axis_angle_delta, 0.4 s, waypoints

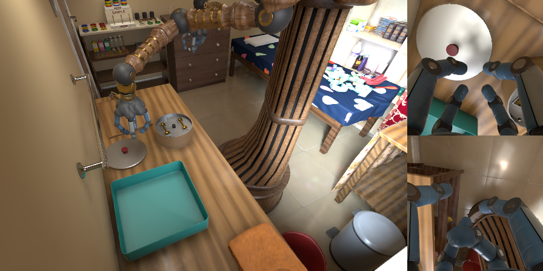R 480 -367 219, 14 -1 -99, -99 6 -14, 19, tips 0 -64 179, 23 0 179, 0 -26 113, -22 -1 179. L 631 416 125, 6 2 -100, 35 -94 0, 44, tips 0 32 179, 31 0 179, 0 -32 179, -31 0 179. Base. Camera 215 1134 798, 9 -73 -67, -99 -14 1

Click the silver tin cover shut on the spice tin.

right position: 0.0 0.0 0.0; rotation: -0.95 0.26 -0.18 0.1; gripper: 1.9; thumb: 0.0 0.0 0.0; index: 0.0 0.0 0.0; middle: 0.0 0.0 0.0; ring: 0.0 0.0 0.0
left position: 4.7 3.9 -4.3; rotation: 0.05 -0.08 1.00 12.5; gripper: 4.4; thumb: 0.0 0.0 0.0; index: 0.0 0.0 0.0; middle: 0.0 0.0 0.0; ring: 0.0 0.0 0.0
base: 0.0 0.0 0.0
